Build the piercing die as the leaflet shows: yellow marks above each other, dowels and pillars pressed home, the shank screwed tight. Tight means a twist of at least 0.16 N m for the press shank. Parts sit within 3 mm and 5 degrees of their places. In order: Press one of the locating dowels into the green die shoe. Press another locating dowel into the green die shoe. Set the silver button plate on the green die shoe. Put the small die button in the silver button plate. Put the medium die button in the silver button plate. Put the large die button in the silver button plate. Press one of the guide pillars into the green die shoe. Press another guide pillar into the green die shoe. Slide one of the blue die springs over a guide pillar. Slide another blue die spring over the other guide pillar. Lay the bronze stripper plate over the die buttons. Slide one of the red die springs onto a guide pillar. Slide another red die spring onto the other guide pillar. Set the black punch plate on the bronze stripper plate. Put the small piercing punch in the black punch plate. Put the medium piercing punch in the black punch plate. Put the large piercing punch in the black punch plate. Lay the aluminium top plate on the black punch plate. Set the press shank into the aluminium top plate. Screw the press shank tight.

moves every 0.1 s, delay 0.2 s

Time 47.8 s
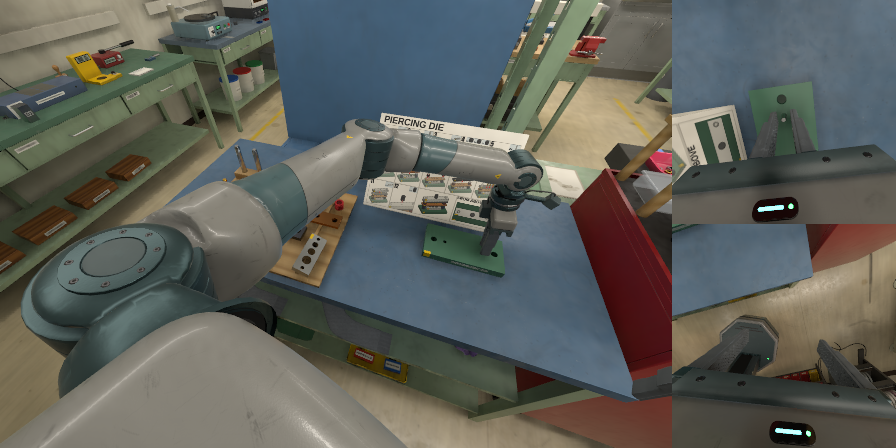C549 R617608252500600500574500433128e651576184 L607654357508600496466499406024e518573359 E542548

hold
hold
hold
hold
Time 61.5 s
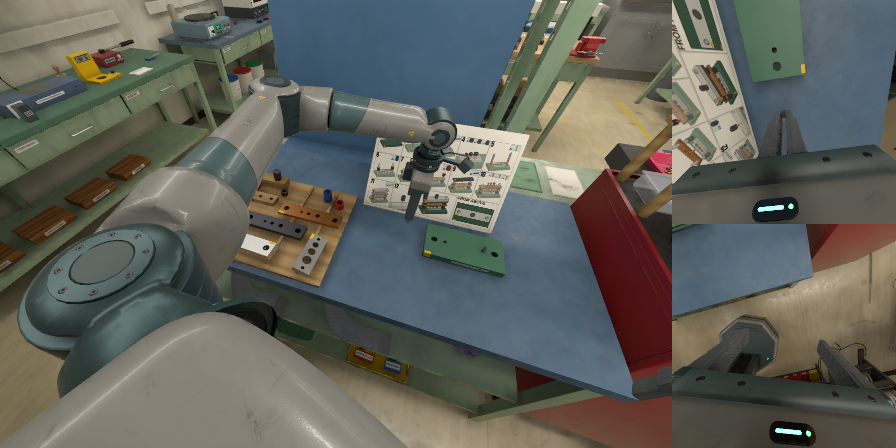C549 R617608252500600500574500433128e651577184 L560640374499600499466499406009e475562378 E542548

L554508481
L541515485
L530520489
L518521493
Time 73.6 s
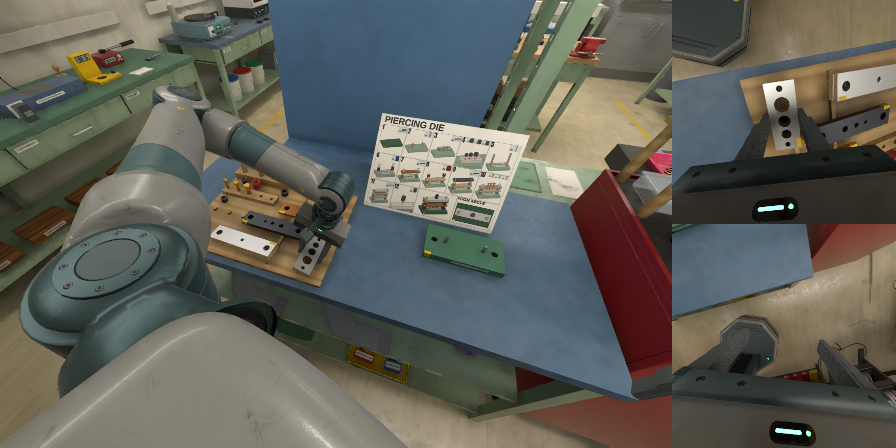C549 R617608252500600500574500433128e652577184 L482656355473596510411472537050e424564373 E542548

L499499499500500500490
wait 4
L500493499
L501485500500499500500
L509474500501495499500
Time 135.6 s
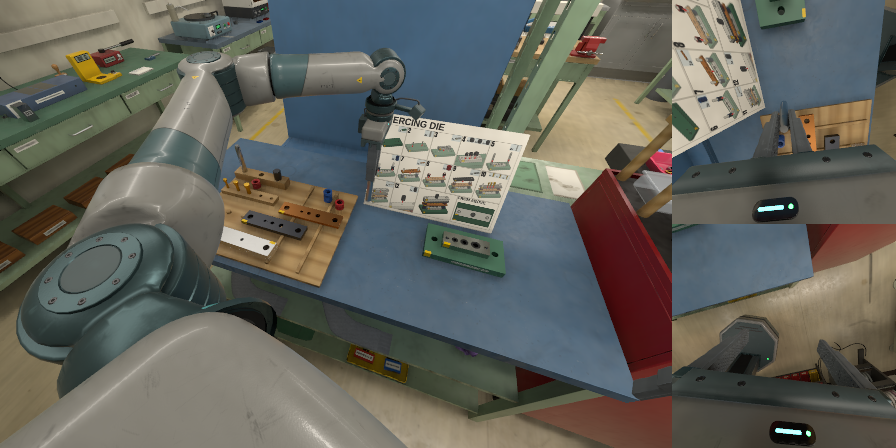C549 R617607252500600500574500433128e652576184 L531617392499600500465500406018e447550378 E542548

L568501464
L567501464
L564504466
L560508468
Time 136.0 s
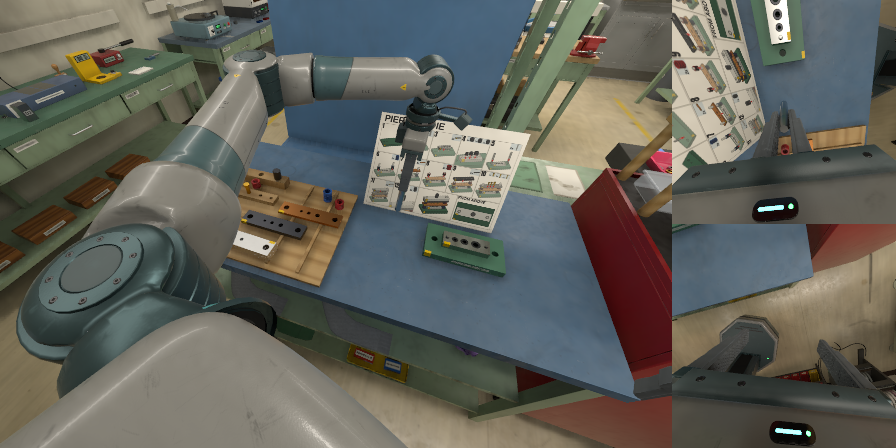C549 R617607252500600500574500433128e652576184 L552618381499600500465500406018e467551379 E542548

L552513472e554507490
L544519476e546509490
L532524483
L522528488
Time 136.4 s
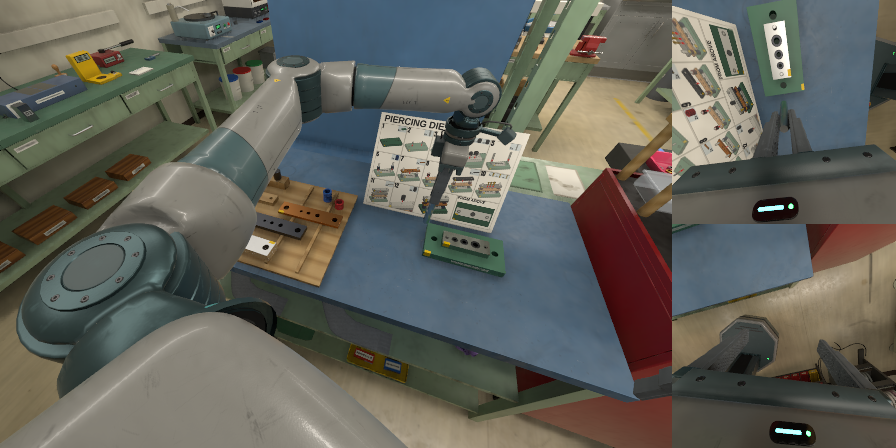C549 R617608252500600500574500433128e651576184 L569622372499600500465500406018e484553376 E542548

L512526493
L505519496
L501511498
hold
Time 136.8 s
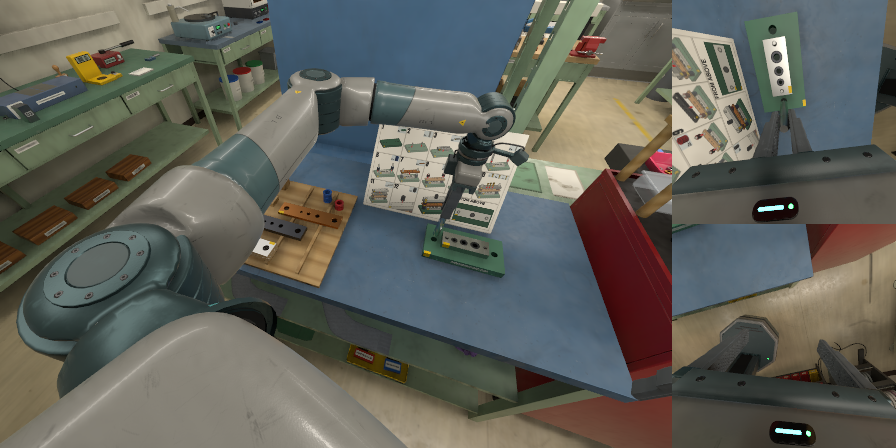C549 R617608252500600500574500433128e651577184 L575631369500600500465500406018e490558374 E542548

hold
hold
L499498500
hold
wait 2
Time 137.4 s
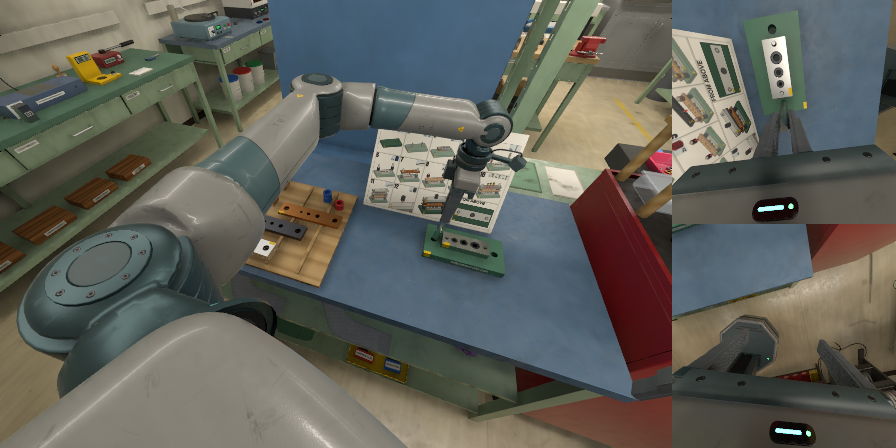C549 R617608252500600500574500433128e651577184 L575633369500600500465500406018e490559374 E542548

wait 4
L498498500
hold
hold
L498498500
hold
hold
L498502500
L498505500
L497508500
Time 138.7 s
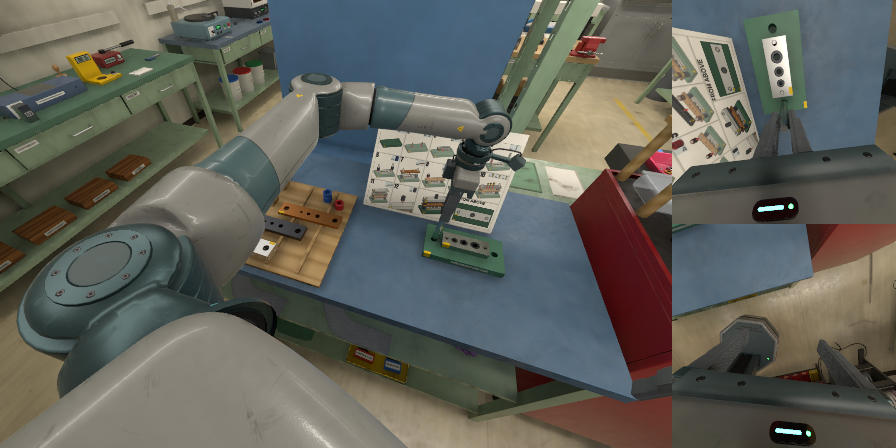C549 R617608252500600500574500433128e651577184 L575633369500600500465500406018e490559374 E542548

L498509500
L498510499
L499510499
L499511500
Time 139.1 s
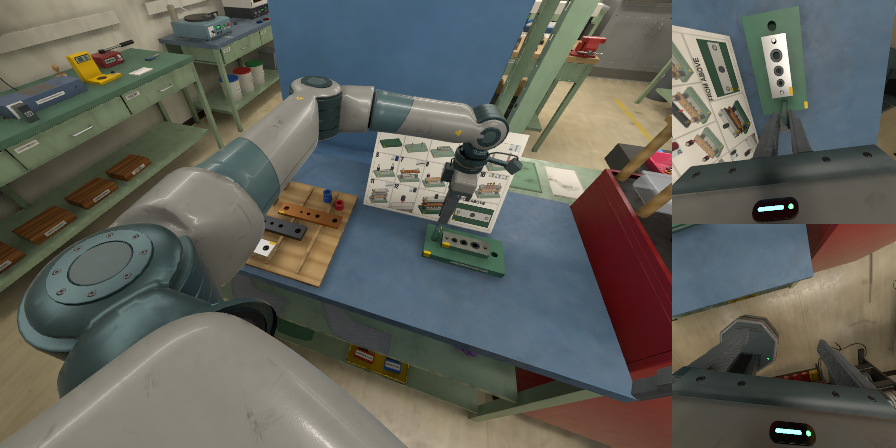C549 R617608252500600500574500433128e651577184 L575636369500600500465500406018e490560374 E542548

L499510500
L499509500
L498507499
L498506500
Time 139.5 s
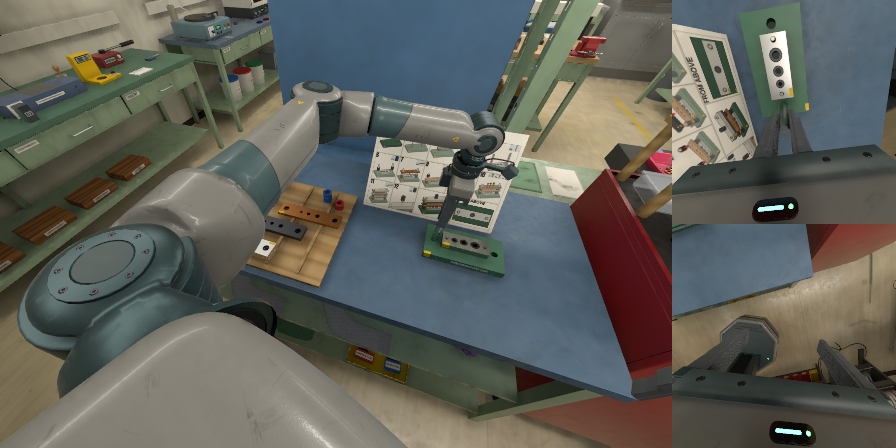C549 R617608252500600500574500433128e651577184 L575639369500600500465500406018e490562374 E542548

L498506500
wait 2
L498503500
L498500500
L498498500
L498497500
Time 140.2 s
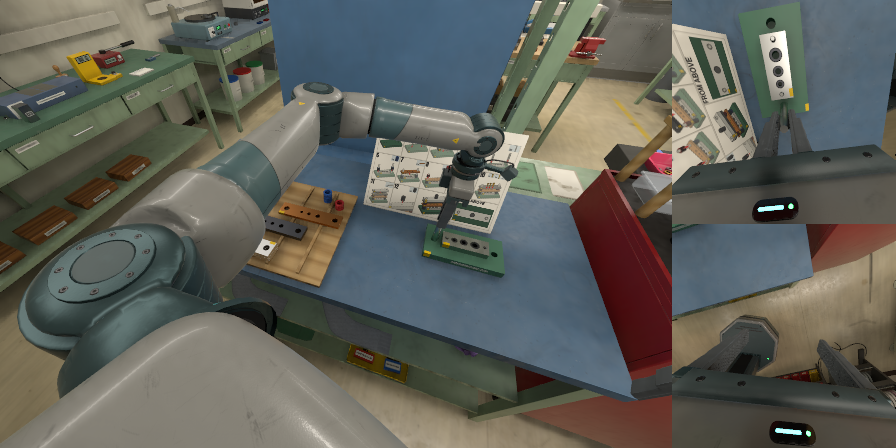C549 R617608252500600500574500433128e652577184 L575639369500600500465500406018e490562374 E542548

hold
hold
L498497500500499500515
L498497500500499500513
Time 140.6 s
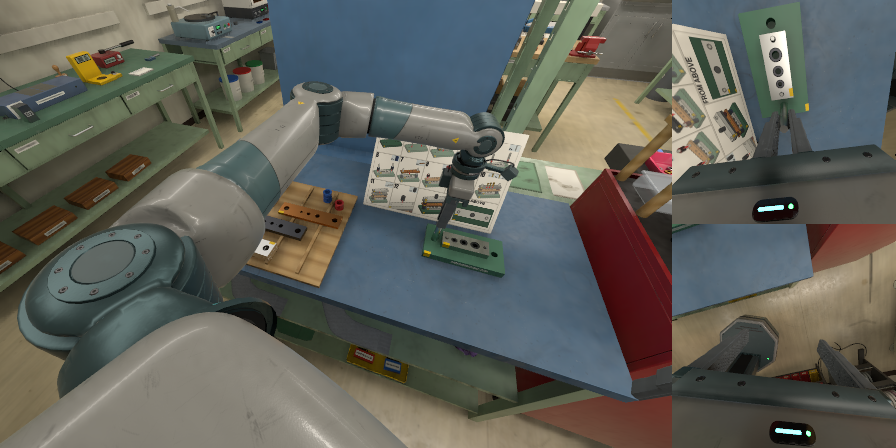C549 R617608252500600500574500433128e651577184 L575639369500600500465500406018e490562374 E542548

hold
L499499499
hold
hold
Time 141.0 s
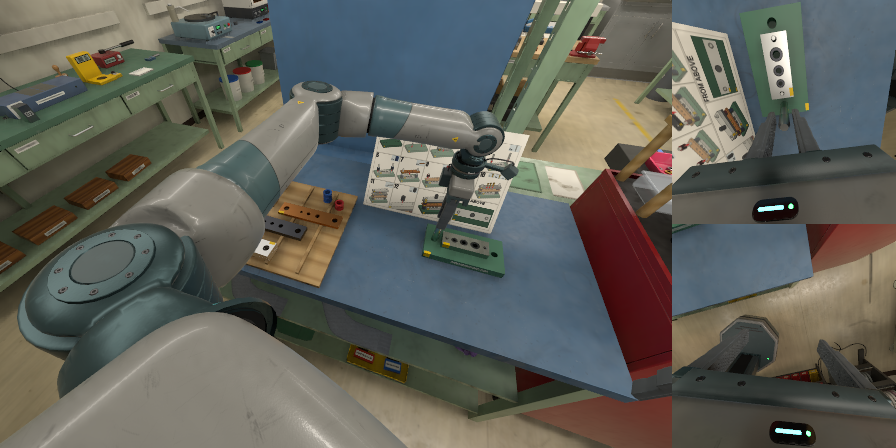C549 R617608252500600500574500433128e651577184 L575638369500600500466500406031e490562374 E542548

hold
L499493499
L499484500
L499470500
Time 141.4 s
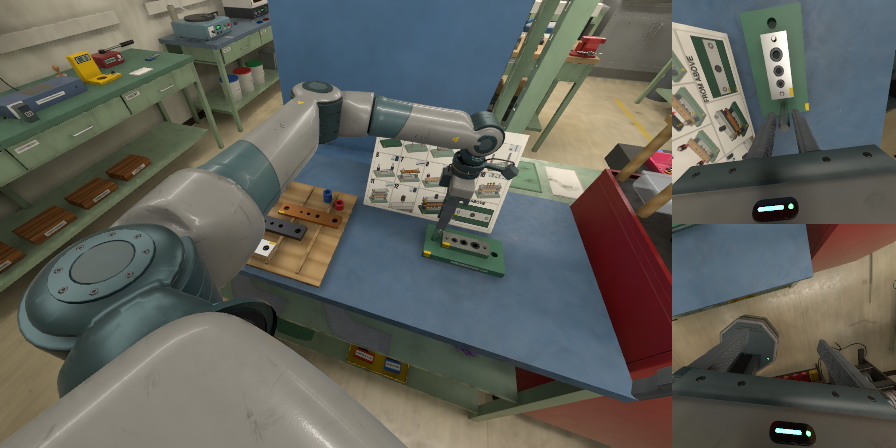C549 R617608252500600500574500433128e651577184 L575638369500600500466500406031e490562374 E542548

L498459500
L494452501
L487451505
L473458512
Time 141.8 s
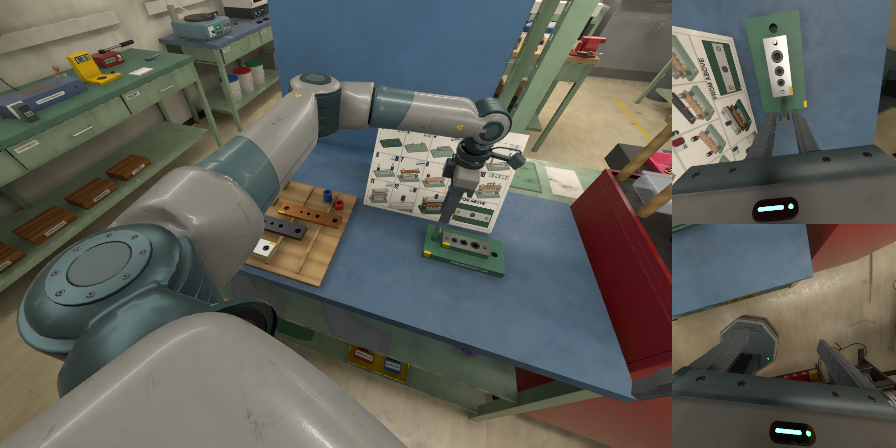C549 R617608252500600500574500433128e651577184 L575628369500600500466500406031e489556375 E542548

L459466519
L445478525e449489510
L436487530e441491509
L431494532e436495507
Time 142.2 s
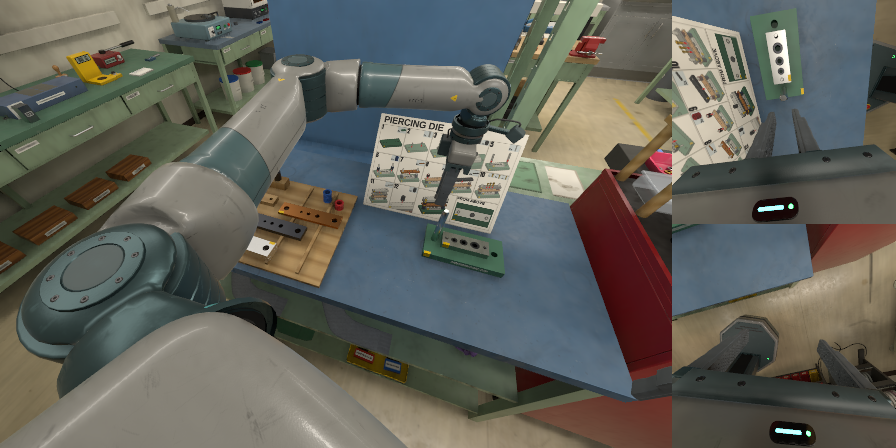C549 R617608252500600500574500433128e651577184 L565617374500600500466501406031e479551377 E542548

L429496533e434499504
Re500498500 L429497533
L429498533
L429498533
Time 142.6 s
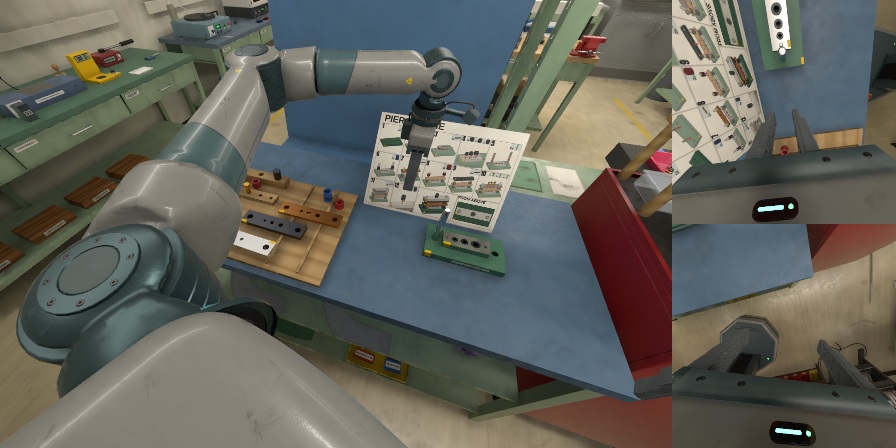C549 R617607252500600500574500433128e652576184 L544614385501600500466500406031e458548379 E542548

L429499533
L428498533
L429498533
L428498533
